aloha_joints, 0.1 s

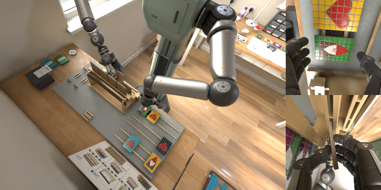R joints 87 67 -124 129 -14 2 -54, 398 -93 1039, 16 77 -62, -96 -3 -29, 1, tips 0 -10 144, 23 8 146, 0 8 146, -23 8 146. L joints 83 33 -115 113 -66 -16 -13, 403 148 919, -1 0 -100, 100 -2 -1, 95, tips 0 57 145, 23 -55 147, 0 -56 147, -23 -56 147. Torso joints 885. Base. Camera 776 296 1742, -45 -23 -86, -60 79 11
[1.450, 0.576, -2.009, 1.974, -1.143, -0.279, -0.234, 0.76, 0.000, 0.057, 0.145, 0.023, -0.055, 0.147, 0.000, -0.056, 0.147, -0.023, -0.056, 0.147, 1.510, 1.178, -2.160, 2.249, -0.242, 0.032, -0.939, 0.01, 0.000, -0.010, 0.144, 0.023, 0.008, 0.146, 0.000, 0.008, 0.146, -0.023, 0.008, 0.146, 0.885, 0.000, 0.000, 0.000]

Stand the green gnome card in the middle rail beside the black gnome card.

[1.450, 0.577, -2.009, 1.974, -1.143, -0.279, -0.235, 0.76, 0.000, 0.057, 0.145, 0.023, -0.056, 0.146, 0.000, -0.057, 0.147, -0.023, -0.055, 0.147, 1.511, 1.178, -2.160, 2.249, -0.243, 0.030, -0.938, 0.00, 0.000, 0.014, 0.130, 0.023, -0.007, 0.139, 0.000, -0.006, 0.139, -0.023, -0.007, 0.139, 0.885, 0.000, 0.000, 0.000]
